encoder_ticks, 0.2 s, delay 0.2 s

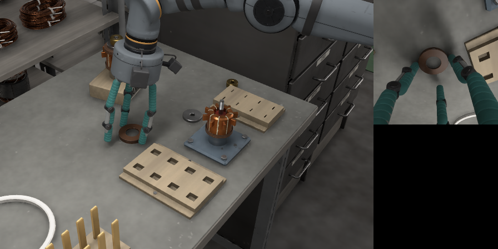R joints -12 0 76 32 -10 77 -113, 744 203 19, 8 21 -97, -98 -15 -11, 70. Torso joints 736. Camera 247 849 689, 37 -69 -62, -86 -50 4
1911,2048,2916,2411,1937,2926,757,70,736

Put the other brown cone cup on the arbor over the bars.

1912,2048,2858,2488,1947,2904,757,61,736
